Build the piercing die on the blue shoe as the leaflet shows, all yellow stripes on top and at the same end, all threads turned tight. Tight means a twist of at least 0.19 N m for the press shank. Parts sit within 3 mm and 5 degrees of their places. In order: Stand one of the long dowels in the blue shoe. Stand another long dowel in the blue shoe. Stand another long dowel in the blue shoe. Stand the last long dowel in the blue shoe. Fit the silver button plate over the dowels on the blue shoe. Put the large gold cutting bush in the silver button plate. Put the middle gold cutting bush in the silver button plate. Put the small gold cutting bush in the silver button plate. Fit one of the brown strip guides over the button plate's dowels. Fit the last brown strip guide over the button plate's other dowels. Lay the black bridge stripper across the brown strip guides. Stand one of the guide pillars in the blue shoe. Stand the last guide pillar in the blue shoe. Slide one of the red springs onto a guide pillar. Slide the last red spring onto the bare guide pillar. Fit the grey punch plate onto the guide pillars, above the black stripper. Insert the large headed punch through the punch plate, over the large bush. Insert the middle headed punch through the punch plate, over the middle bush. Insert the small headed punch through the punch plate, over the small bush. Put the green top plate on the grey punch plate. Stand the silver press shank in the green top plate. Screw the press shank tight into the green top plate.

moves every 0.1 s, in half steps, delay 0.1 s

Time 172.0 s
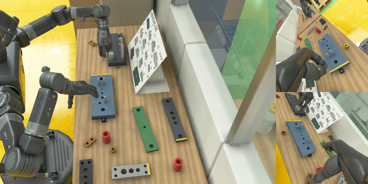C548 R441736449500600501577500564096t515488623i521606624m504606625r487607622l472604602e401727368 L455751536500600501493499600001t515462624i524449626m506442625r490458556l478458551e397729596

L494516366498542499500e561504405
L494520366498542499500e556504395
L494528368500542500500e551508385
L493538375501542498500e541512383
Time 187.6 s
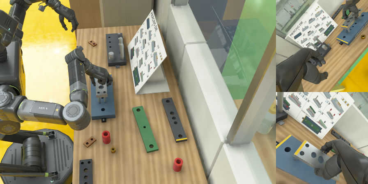C548 R455765501500600500599500513049t515515624i524579625m506579625r490542556l478542551e440728420 L406736580500600500402500518023t515472625i524434625m507434625r490460566l479461559e328724628

R497502497504502501500
R496502499
R499502497
R499502497
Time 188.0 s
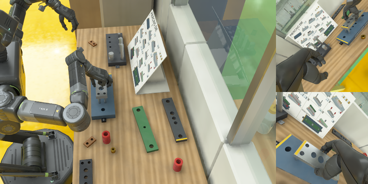C548 R455767501499600501599501512049t515515624i524579625m506579625r490542556l478542551e440730419 L406736580500600500402500518023t515472625i524434625m507434625r490460566l479461559e328724628

R499502497
R498502499
R498502499
R497502497
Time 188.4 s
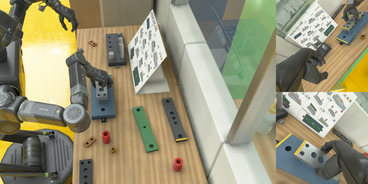C548 R455770501499600501599501512050t515515624i524579625m506579625r490542556l478542551e440731419 L406736580500600500402500518023t515472625i524434625m507434625r490460566l479461559e328724628

R497502497
R499500497
R499500497
R499500497
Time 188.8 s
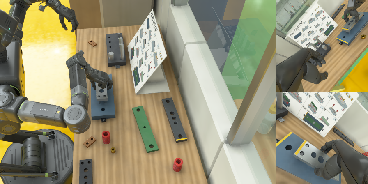C548 R455772501499600501599501512049t515515624i524579625m506579625r490542556l478542551e440732419 L406736580500600500402500518023t515472625i524434625m507434625r490460566l479461559e328724628

R497502497
R499502497
R498502499
R498500499
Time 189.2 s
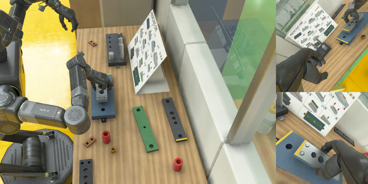C548 R455774501499600501599501512049t515515624i524579625m506579625r490542556l478542551e441734419 L406736580500600500402500518023t515472625i524434625m507434625r490460566l479461559e328724628

R498502499
R499502497
R497502497
R497500497
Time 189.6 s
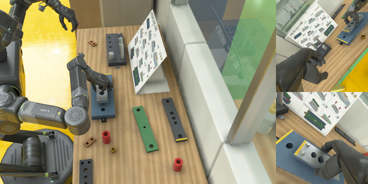C548 R455776501499600501599501512050t515515624i524579625m506579625r490542556l478542551e441735419 L406736580500600500402500518023t515472625i524434625m507434625r490460566l479461559e328724628

R499502497
R499502497
R499502497
R499500497
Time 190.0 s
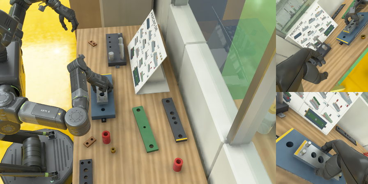C548 R455779501499600501599501512049t515515624i524579625m506579625r490542556l478542551e441737419 L406736580500600500402500518023t515472625i524434625m507434625r490460566l479461559e328724628

R499500497
R499498497
hold
hold
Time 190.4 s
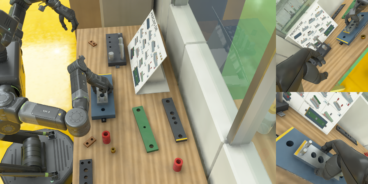C548 R455780501499600501599501512050t515515624i524579625m506579625r490542556l478542551e440737419 L406736580500600500402500518023t515472625i524434625m507434625r490460566l479461559e328723628

R499490497
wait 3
R499498497t503537490i498480496m500481495r500501500
R498500499t501515498i499492499m500493499
Rt500499500i500501500m500501500r500499500
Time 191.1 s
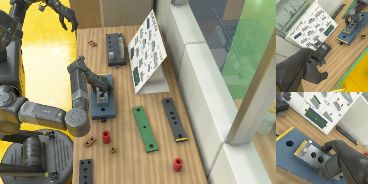C548 R455780501499600501599501512050t515514625i524579625m506579625r490543556l478542551e440738419 L406736580500600500402500518023t515472625i524434625m507434625r490460566l479461559e328723628

R498500499t500499500i500501500r500499500
Rt500499500i500502500m500502500
Rt500499500i500502500m500502500
R497500497t501496499i500505500m500505500r500500501l500500501
Rt501490499i500509500m500509500r500500503l500498504
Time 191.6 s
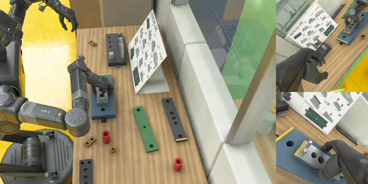C548 R455780501499600501599501512056t515511625i524582625m506582625r490542556l478542551e441738419 L406736580500600500402500518023t515472625i524434625m507434625r490460566l479461559e328723628

Rt500494500i500506500m500506500r500499503l500499503
Rt500498500i500502500r500499507l500499504
R499496497i500498500m500501500
R499478497t500502500l501498504
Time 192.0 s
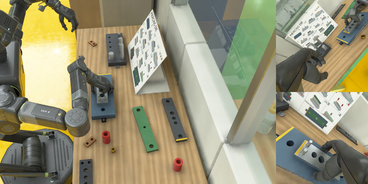C548 R455780501499600501599501512069t515505624i524588625m506588625r490541561l478541555e441738419 L406736580500600500402500518023t515472625i524434625m507434625r490460566l479461559e328723628

R497458497500496500500r500500502l501498503
R479450488501478498500m500498500r500500502l501499503
R457460476501456498500t500501500
R435478468500436500500
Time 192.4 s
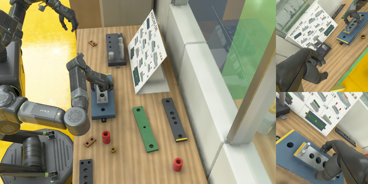C548 R453773500499600501598500522067t515506624i524587626m506588625r490541565l479539559e439734414 L406736580500600500402500518023t515472625i524434625m507434625r490460566l479461559e328723628

R422496468500426500500l500500501e467502420
R416506491500420500500
R420508523500420500500
R436512549500424500500
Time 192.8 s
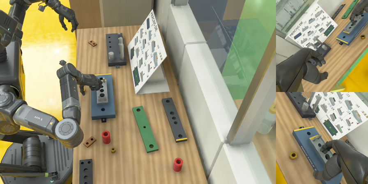C548 R438773497500600500574500567065t515507624i524587626m506587625r490541566l479539560e435736403 L406736580500600500402500518023t515472625i524434625m507434625r490460566l479461559e328723628

R455512561500432500500
R472516556500444500500
R480520544500454500500
R487526525502468501500
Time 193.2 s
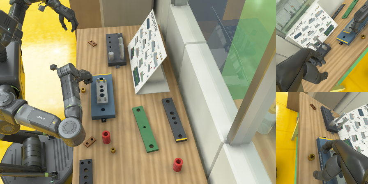C548 R429776508500600500537500593065t515507624i524587626m506587625r490541566l479539560e438739410 L406736580500600500402500518023t515472625i524434625m507434625r490460566l479461559e328723628

R492528512502482501500
R495520502
R498508499500498500500
R499500497
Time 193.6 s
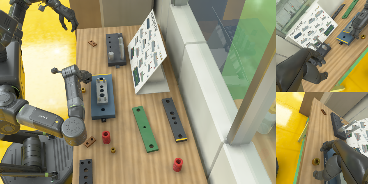C548 R428781511500600500526500597065t515507624i524587626m506587625r490541566l479539560e438742411 L406736580500600500402500518023t515472625i524434625m507434625r490460566l479461559e328723628

hold
hold
R498510499t500506500i500495500m500495500
R500520500503500499500
R500526500t500506500m500495500e498510495
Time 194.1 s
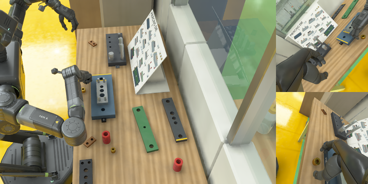C548 R428782511500600500526500597060t515509624i524584626m506585625r490541566l479539560e438744411 L406736580500600500402500518023t515472625i524434625m507434625r490460566l479461559e328723628

R499522497t500505500i500495500m500495500
R499514497t500504500i500495500m500495500
R498504499500500500500t500504500i500495500m500495500
Rt500504500i500495500m500495500
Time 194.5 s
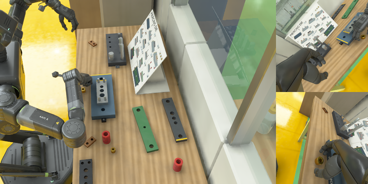C548 R428786511500600501526499597048t515515624i524578626m506578625r490541566l479539560e437745410 L406736580500600500402500518023t515472625i524434625m507434625r490460566l479461559e328723628

Ri500495500m500495500
R499498497t500504500i500494500m500495500
Ri500494500m500495500
Rt500504500i500494500m500495500
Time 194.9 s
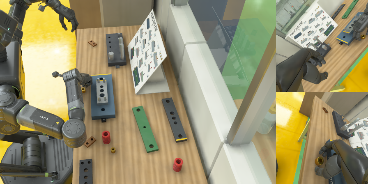C548 R428786511500600500526500597038t515519624i524572626m506572625r490541566l479539560e437745410 L406736580500600500402500518023t515472625i524434625m507434625r490460566l479461559e328723628

Rt499503500i500494500m500495500
Rt499504500i500494500m500495500
Rt500504500i500494500m500495500
Rt500504500i500494500m500495500
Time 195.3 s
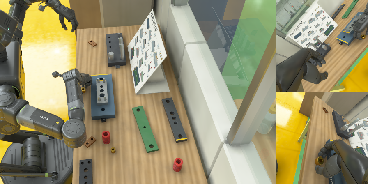C548 R428786511500600500526499597027t515523624i524565626m506566625r490541566l479539560e437745410 L406736580500600500402500518023t515472625i524434625m507434625r490460566l479461559e328723628

Rt500504500i500494500m500495500
Rt500504500i500494500m500495500
Rt500499500i500499499m500494500
Rt500503500i499496499m500498499
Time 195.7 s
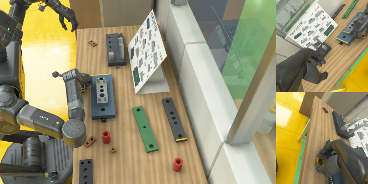C548 R428786511500600501526499597021t515525625i524560626m506561626r490541566l479539560e437745410 L406736580500600500402500518023t515472625i524434625m507434625r490460566l479461559e328723628

Rt501510498i499495498m500497498r500500499l500500499
Rt502516496i499493498m500496497r500500497l501500497
Rt501513497i499494498m500497498
Ri499493498m500495498r500500497
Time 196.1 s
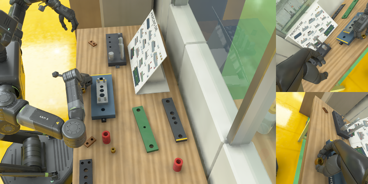C548 R428786511500600500526500597019t515526624i524559626m506560625r490541564l479539558e437745410 L406736580500600500402500518023t515472625i524434625m507434625r490460566l479461559e328723628

R501484498500502500500t501512497i498492498r500500497l501500497
R504460495500506500500m500494498
R518436485500520500500t502513497r500500497
R543424469500540500500r500500497l500500498
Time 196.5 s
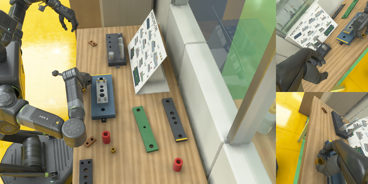C548 R428783511500600500527500596019t515526624i524559626m506561625r490541561l480539555e438743411 L406736580500600500402500518023t515472625i524434625m507434625r490460566l479461559e328723628

R572430453500560500500t502515496i498491497m499493497l500500498
R596446439500576500500t502516496r499501497l500501498
R600468434500576500500
R588486442500564500500l500501499e489484477
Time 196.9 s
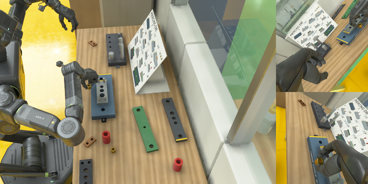C548 R444769501500600501567500574018t515526624i524559626m506560625r490541558l479540552e435735404 L406736580500600500402500518023t515472625i524434625m507434625r490460566l479461559e328723628

R563504459498546499500r500501499l500501499
R537520475498530499500
R515522486498516499500
R504512495i498490497r500501499l500501499
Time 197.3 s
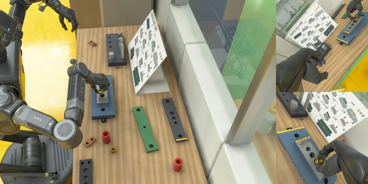C548 R456771494500600500586500551018t515526624i524559626m506560625r490542557l479541551e434735402 L406736580500600500402500518023t515472625i524434625m507434625r490460566l479461559e328724628

hold
R498498499
hold
R499498497503500499500
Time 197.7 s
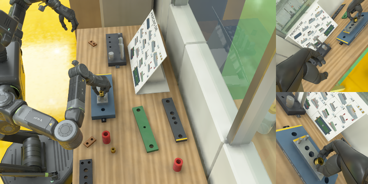C548 R456772493500600500587500550018t515526624i524559626m506560625r490542556l478542550e434735402 L406736580500600500402500518023t515472625i524434625m507434625r490460566l479461559e328723628

R500498500507500498500
R502498501513500500500
R503500499
R501504498
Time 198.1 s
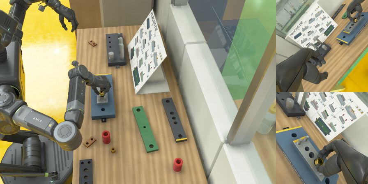C548 R457772494500600505587497550018t515526624i524559626m506560625r490542556l478542550e433737400 L406736580500600500402500518023t515472625i524434625m507434625r490460566l479461559e328723628

R498506499
R498508499
R498508499
R499508497
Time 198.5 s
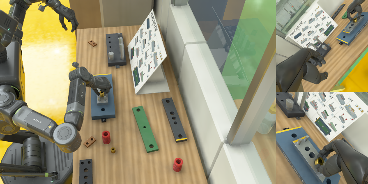C548 R457774494500600506587497550018t515526624i524559626m506560625r490542556l478542550e433738400 L406736580500600500402500518023t515472625i524434625m507434625r490460566l479461559e328723628

R499504497
hold
hold
R498498499500498500500t501512497i499493497m500495498
R498498499500496500500t500504499i500498499m500498499
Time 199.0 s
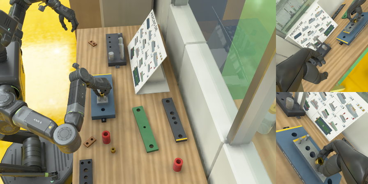C548 R457775494500600506587497550018t515526624i524559626m506560625r490542556l478542550e433738400 L406736580500600500402500518023t515472625i524434625m507434625r490460566l479461559e328723628

R499498497500498500500t500499500i500501500m500501500
R499496497502502501500t500499500i500501500
Rt500498500i499502500m500502500
R497492497t500498500i499502500m500503500
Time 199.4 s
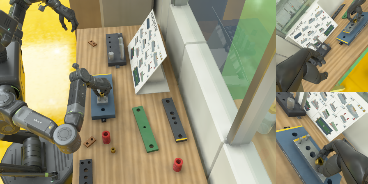C548 R457775494500600506586497551022t515524625i524561626m506562626r490542556l478542550e433738400 L406736580500600500402500518023t515472625i524434625m507434625r490460566l479461559e328723628

R492476493498498499500t500495500i499507500m500507500r500499502l500499501
R489456483498492499500t500491500i500515499m500512500r500497503l501497503
R493442455499480497500i500514499m500512500r500498506l500499504
R498440421498466499500t500496500r500499504l500499503
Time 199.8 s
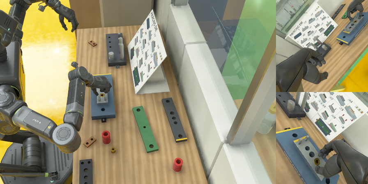C548 R456769492500600505584497554038t515518625i523571626m506571626r490540558l478540552e431735396 L406736580500600500402500518023t515472625i524434625m507434625r490460566l479461559e328723628

R515452393498456499500t500501500i500503500r500500503l500500506
R530464375498452499500r500501504e418500407
R541478366496450499500r500500504e420500421
R545480365496450499500
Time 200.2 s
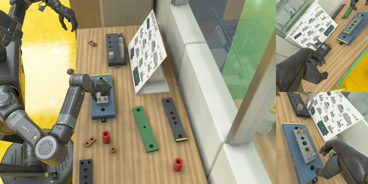C548 R459761470499600503564498576045t515517624i523577625m506576626r490540563l478539558e415735378 L406736580500600500402500518023t515472625i524434625m507434625r490460566l479461559e328723628

R545486367496448499500r500500502
R544492369496450499500
R544504369497460497500
R543518371499472497500
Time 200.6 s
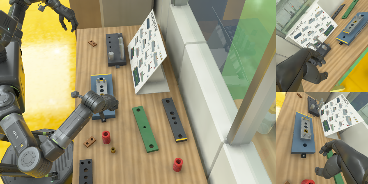C548 R469758443499600501535499594044t515517624i523576625m506576626r490540566l478539559e407736372 L406736580500600500402500518023t515472625i524434625m507434625r490460566l479461559e328723628

R538544382498484499500
R530566398
R512578430
R500576458
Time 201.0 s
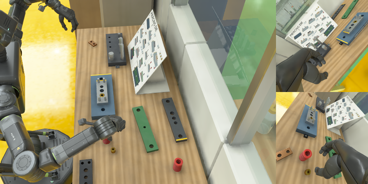C548 R476769420500600501526499597044t515517624i523576625m506576626r490540566l478539559e403739369 L406736580500600500402500518023t515472625i524434625m507434625r490460566l479461559e328723628

R493558483
R492542493
R494522500
hold
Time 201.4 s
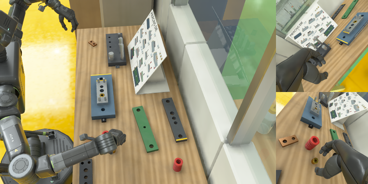C548 R475780416500600501526499597044t515517624i523576625m506576626r490540566l478539559e400740367 L406736580500600500402500518023t515472625i524434625m507434625r490460566l479461559e328723628

hold
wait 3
R499498502
R499498504
hold
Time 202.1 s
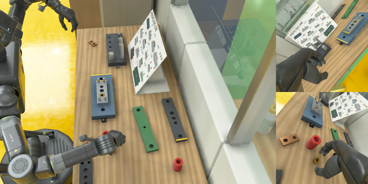C548 R475781416500600500526500597044t515517624i523576625m506576626r490540566l478539559e400740367 L406736580500600500402500518023t515472625i524434625m507434625r490460566l479461559e328723628

R499498502
hold
hold
R499508504t500505500i500495500m500495500
R498520506
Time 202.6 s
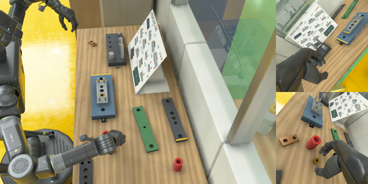C548 R475781417500600501526499597043t515518624i523576626m506576626r490540566l478539559e400740367 L406736580500600500402500518023t515472625i524434625m507434625r490460566l479461559e328723628

R498526506498500499500t500505500i500495500m500495500
R499524502t500505500i500495500m500495500
R500514500t500504500i500495500m500495500
R498504499t500504500i500495500m500495500
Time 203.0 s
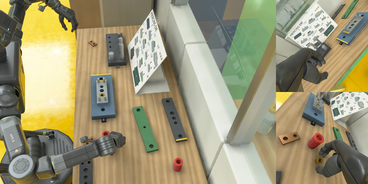C548 R475786417500600500526500597031t515524625i523570626m506570626r490540566l478539559e400741367 L406736580500600500402500518023t515472625i524434625m507434625r490460566l479461559e328723628

Rt500505500i500494500m500494500
Rt500505500i500495500m500495500
Rt500505500i500494500m500494500
Rt500505500i500494500m501494500
